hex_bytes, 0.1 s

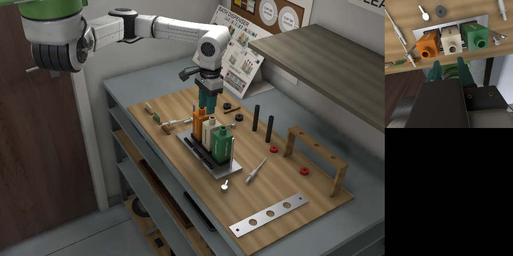R 52 745 1078, -5 100 -2, 51 0 -86, 36. Base. Camera 950, 0 61 79, 100 0 0

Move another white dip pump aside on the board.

7C86D77FC7F87B87C39DF800800800
